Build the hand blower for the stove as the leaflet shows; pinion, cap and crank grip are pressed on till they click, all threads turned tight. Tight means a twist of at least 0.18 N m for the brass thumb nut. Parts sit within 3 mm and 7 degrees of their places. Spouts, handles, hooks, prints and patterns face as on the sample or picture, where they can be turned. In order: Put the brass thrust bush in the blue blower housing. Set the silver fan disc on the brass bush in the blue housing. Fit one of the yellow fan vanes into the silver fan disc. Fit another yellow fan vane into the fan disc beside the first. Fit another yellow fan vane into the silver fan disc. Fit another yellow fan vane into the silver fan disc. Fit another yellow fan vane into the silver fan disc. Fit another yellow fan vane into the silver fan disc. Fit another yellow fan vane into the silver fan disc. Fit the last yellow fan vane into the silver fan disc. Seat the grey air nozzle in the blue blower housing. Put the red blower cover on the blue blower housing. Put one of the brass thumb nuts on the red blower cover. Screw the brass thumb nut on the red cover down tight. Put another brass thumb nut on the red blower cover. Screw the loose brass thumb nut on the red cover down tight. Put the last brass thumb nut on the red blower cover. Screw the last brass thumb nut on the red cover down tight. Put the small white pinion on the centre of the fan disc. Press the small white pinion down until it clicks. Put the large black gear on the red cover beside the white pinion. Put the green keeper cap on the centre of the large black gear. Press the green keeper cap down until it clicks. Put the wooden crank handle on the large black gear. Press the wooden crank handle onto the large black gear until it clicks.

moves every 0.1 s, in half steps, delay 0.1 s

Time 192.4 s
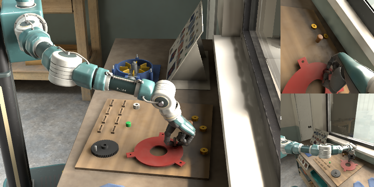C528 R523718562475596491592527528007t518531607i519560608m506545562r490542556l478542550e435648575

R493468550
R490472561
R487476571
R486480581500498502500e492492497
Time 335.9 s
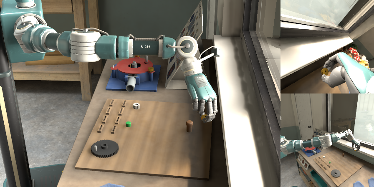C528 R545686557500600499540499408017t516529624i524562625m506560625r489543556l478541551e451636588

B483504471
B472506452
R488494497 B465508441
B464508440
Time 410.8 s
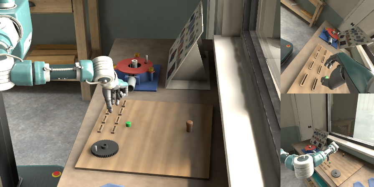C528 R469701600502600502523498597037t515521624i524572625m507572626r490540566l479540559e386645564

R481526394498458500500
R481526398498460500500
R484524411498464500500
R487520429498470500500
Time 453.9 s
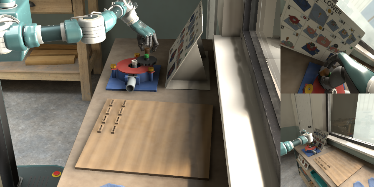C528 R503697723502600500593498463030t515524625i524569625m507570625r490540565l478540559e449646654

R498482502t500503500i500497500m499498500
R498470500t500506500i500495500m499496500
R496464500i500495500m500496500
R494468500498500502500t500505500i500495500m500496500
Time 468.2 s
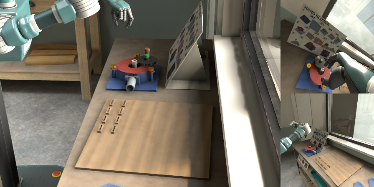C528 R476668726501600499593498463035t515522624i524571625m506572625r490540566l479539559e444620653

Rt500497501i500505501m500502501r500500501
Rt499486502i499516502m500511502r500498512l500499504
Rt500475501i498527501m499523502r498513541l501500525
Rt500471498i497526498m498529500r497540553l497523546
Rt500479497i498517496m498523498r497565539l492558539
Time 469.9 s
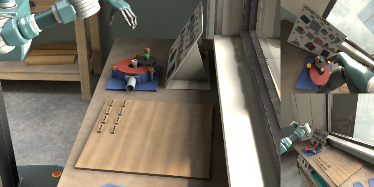C528 R476668726501600499593499463096t515488623i521601626m504606625r487607622l473601604e444620653

hold
hold
hold
hold
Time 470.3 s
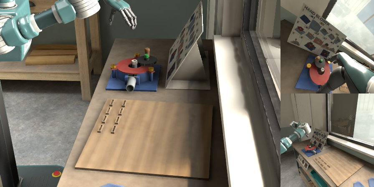C528 R476668726501600499593499463096t515488623i521601626m504606625r487607622l473601604e444620653

done
